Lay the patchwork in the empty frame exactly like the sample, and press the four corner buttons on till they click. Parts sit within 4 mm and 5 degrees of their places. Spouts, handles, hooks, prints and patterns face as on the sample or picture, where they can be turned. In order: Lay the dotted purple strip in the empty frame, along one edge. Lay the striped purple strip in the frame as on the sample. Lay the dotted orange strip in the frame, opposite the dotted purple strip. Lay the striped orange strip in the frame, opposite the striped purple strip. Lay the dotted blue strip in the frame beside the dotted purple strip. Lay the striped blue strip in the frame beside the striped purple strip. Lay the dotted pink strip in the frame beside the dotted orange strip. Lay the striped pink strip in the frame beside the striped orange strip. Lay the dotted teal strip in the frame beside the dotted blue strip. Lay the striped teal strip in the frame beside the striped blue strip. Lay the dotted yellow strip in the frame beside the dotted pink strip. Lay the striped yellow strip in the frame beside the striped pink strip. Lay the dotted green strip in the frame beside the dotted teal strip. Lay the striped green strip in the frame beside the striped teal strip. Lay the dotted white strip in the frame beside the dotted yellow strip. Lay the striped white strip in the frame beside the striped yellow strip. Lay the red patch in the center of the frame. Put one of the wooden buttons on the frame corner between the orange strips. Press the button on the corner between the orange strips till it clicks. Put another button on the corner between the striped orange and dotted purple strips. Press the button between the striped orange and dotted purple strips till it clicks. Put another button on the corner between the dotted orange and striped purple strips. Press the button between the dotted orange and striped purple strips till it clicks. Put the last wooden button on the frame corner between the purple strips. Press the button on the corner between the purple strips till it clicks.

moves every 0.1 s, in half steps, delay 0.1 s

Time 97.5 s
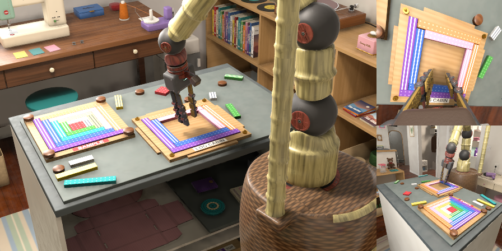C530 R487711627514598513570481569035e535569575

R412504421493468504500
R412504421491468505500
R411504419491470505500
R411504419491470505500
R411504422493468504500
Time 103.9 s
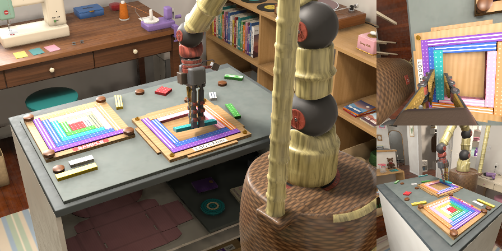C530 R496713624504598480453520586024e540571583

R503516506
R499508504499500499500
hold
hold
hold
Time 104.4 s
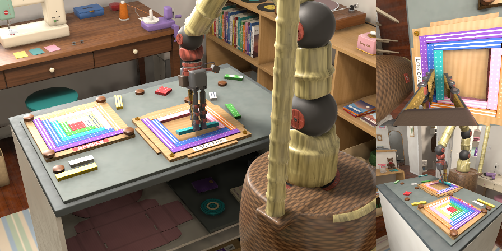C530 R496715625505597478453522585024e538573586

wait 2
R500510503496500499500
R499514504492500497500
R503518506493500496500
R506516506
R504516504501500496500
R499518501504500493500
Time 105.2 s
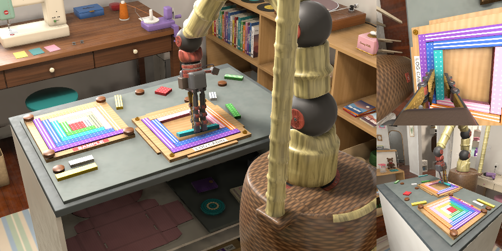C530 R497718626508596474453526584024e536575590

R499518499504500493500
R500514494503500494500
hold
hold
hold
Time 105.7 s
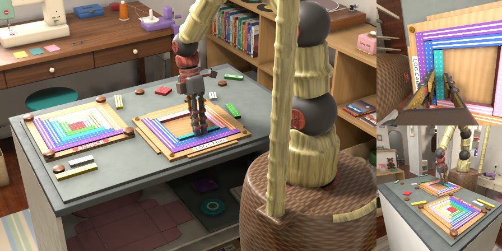C530 R497721625512597477454526585024e533577590

R500502503500500500511
hold
hold
hold
hold
hold
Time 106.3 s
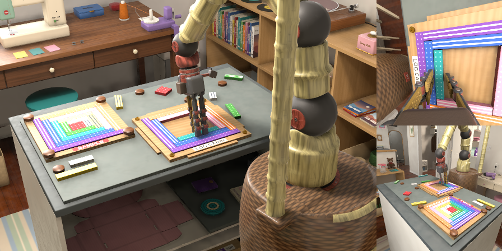C530 R497721625512597477454526585035e533576590

R500500503
R503482503
R507462504500504500500
R518454513501512501500
R534460520503522500500
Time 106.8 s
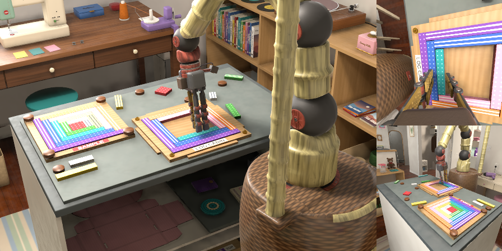C530 R498715625512597477456525586035e536574588

R549480528503530500500
R559496532504536501500
R566504537506538500500
R570502538506536500500
R570502541507536499500
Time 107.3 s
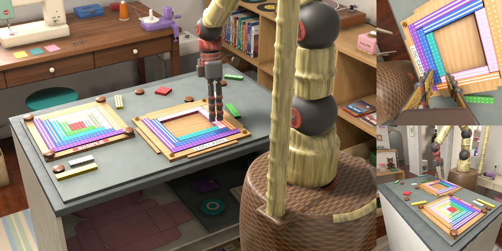C530 R512711633504598479483522596035e546570586

R571502540507536499500
R571504540507538499500
R571504540507538499500
R570502541506536497500
R570502538507536496500
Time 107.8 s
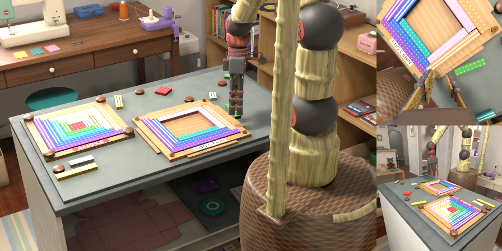C530 R531711643497599484516516597035e556569586

R570504538507536496500
R570504538507536496500
R570504541506536494500
R570502541506538494500
R570502538506538494500
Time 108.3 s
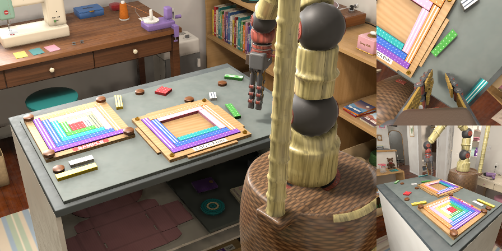C530 R550711653495599491547511588035e563569587

R570502538506536494500
R570504538506536494500
R569504540506536494500
R566508537504538493500
R559512535504536493500
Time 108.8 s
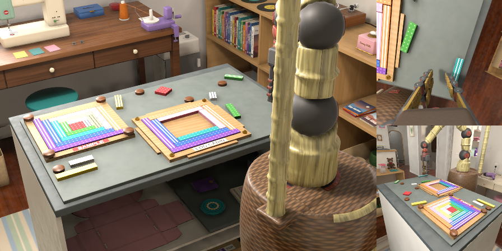C530 R568711662496600497574505568035e570570591

R548522529504532493500
R534528520503528494500
R520530512501518496500
R508526506
R501518501501502499500
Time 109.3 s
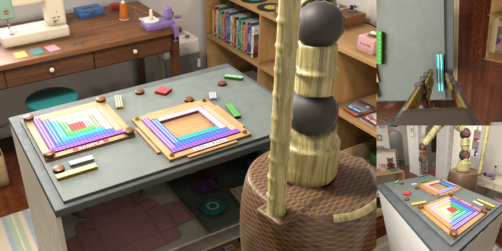C530 R579717668500600499588501548035e573573597

hold
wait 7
R497502500
hold
hold
R496510501
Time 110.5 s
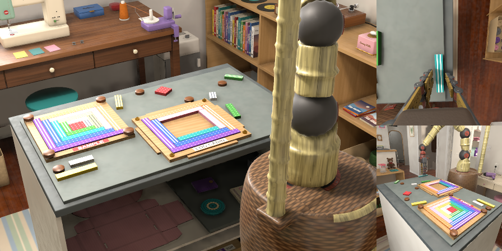C530 R579718668500600500588500548035e573574598

R496520501
R497524500
R499520501
hold
hold
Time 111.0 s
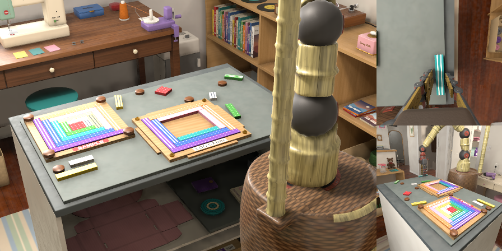C530 R579722668500600500588500548035e573575600

hold
hold
R497502500500500500484
hold
hold
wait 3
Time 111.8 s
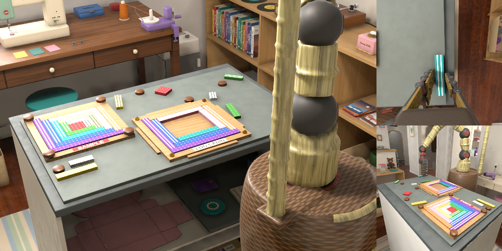C530 R578722668500600500588500548030e573575600

hold
hold
hold
R499504501499500499493
R497500500499500499504
R494482500500500500500
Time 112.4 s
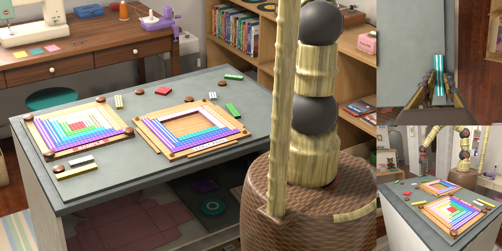C530 R579722668500600500588500548024e573575600

R486462497
R466452491500500503500
R445458483
R423472477499500504500
R406484468498500507500
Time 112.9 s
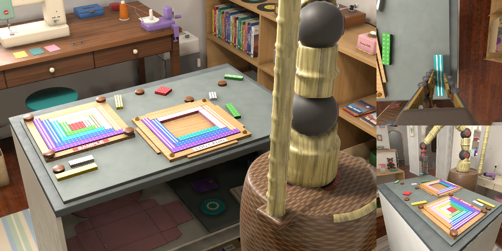C530 R572713666499600500588501548024e571571593

R395494465498500507500
R389500465498500507500
R388504464498500507500
R388504464497500508500
R388504464498500510500
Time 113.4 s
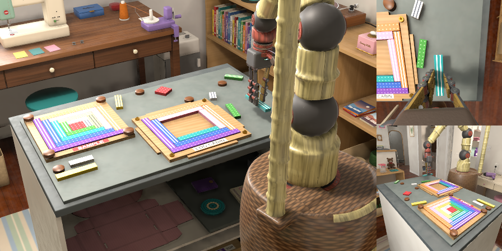C530 R546710657495600499588505548024e563568586

R386504465498500510500
R386504465
R386504465498500507500
R388504464497498508500
R389502465498498510500
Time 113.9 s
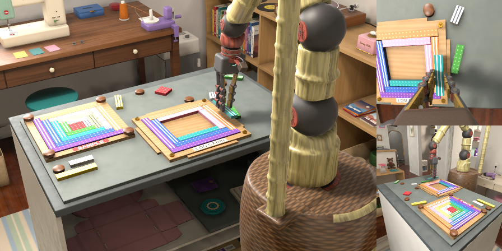C530 R518711647490600499587509548024e554568583

R387502467498500510500
R389504465
R393504467498500507500
R403506471498500510500
R423512477
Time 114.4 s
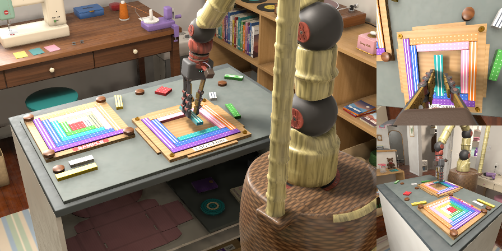C530 R487710637484599498586515548024e543570581

R441520485498500507500
R463526491497500508500
R482526498
R494518503499500504500
hold
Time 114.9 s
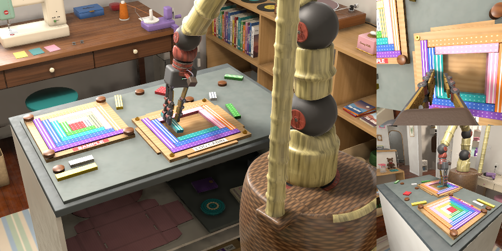C530 R476715633479598496586520548024e538572583

hold
hold
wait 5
R501504501
R501504501499500501500
R500504503
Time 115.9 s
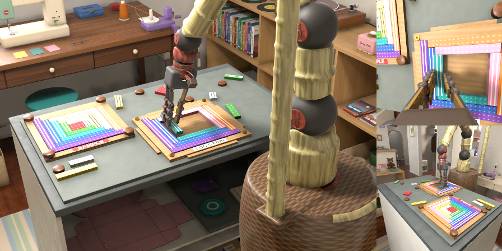C530 R476715633478598496585521548024e538573583

hold
hold
R500508503
R501514504501498499500
R503518500
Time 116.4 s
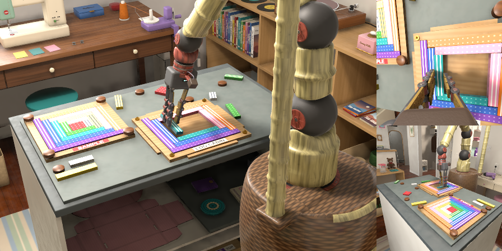C530 R476716634478597496585521548024e538573584

R503516497
R503516497496500499500
R499516501490502496500
R496516504490502496500
R493514504493500496500
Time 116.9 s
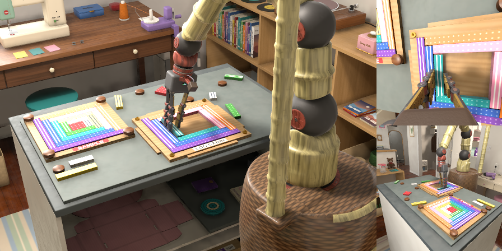C530 R476720633480598492586521547024e536575586

R494508503
hold
hold
R499504501500500500511
hold
hold
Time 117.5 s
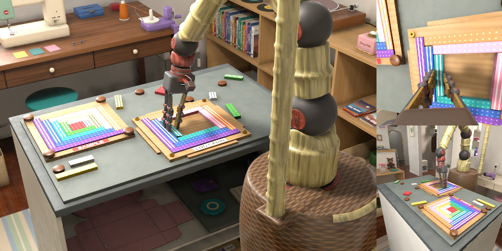C530 R476720633482598490586520547024e534576589

hold
hold
hold
R499498501
R497482500500502500500
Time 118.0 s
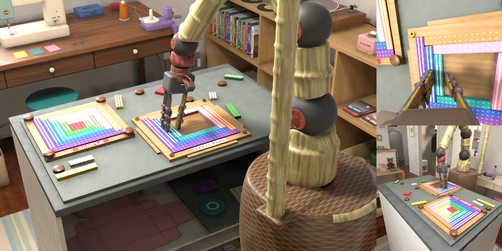C530 R476721633482598490586520547035e534576588

R493462496500504500500
R482456487500512500500
R471464478500522497500
R458482468500530494500
R447494462501536496500
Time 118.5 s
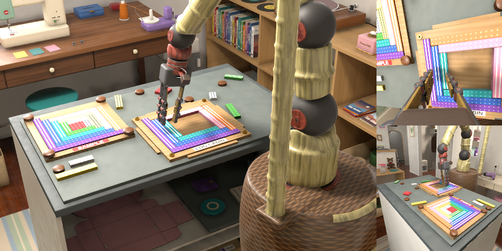C530 R472712630482598492590520539035e536572583

R440504455501538496500
R439504451499538496500
R439504451499536496500
R439502454500536497500
R439502454500538497500
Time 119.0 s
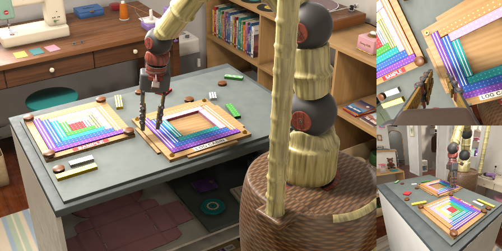C530 R458711618486599499599514508035e529572576

R440502452499538496500
R439502451497538497500
R437502452497538497500
R440504452496538496500
R440504452496538496500
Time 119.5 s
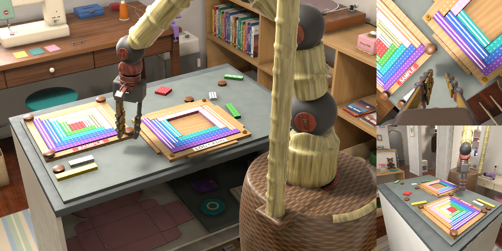C530 R442711605490599503596511475035e519574571

R440502452497538497500
R439502451497536497500
R440502452497536497500
R440504452497538497500
R439502454496538499500
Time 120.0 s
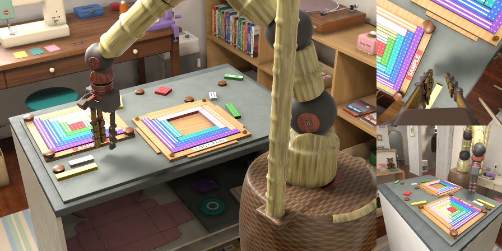C530 R426711592496600504583506444035e508580566

R440504452494538497500
R443506455494538497500
R447512459496536499500
R458522468496532499500
R469530477494526500500
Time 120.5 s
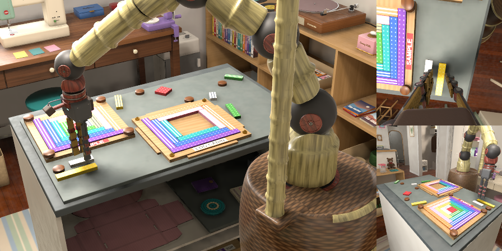C530 R411712579500600502559502420035e496587562

R482530487497516500500
R492526494499508501500
R496516499
R500508503
hold
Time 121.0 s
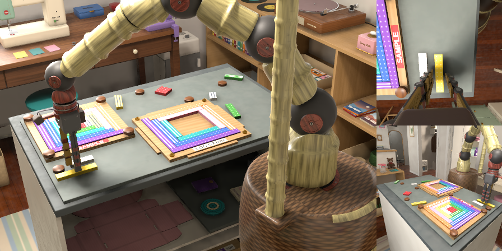C530 R406718575501600500548500412035e491592561

hold
hold
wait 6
R500510503
R500520503
R503524503
